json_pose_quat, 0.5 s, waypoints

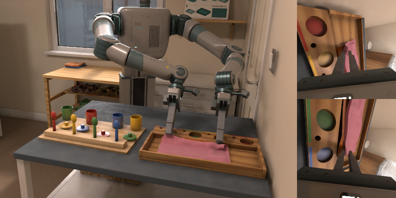R 796 -73 51, 60 -33 -73, 64 -35 68, 16. L 890 95 50, 60 -33 -73, 64 -35 68, 16. Base. Camera 1738 -414 505, -92 25 -30, 25 97 3
{"right": {"position": [0.796, -0.073, 0.051], "rotation": [0.317, 0.801, 0.472, 0.188], "gripper": 0.016}, "left": {"position": [0.890, 0.095, 0.050], "rotation": [0.317, 0.801, 0.473, 0.186], "gripper": 0.016}, "base": [0.000, 0.000, 0.000]}

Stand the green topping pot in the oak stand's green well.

{"right": {"position": [0.778, -0.063, 0.074]}, "left": {"position": [0.871, 0.106, 0.073]}}
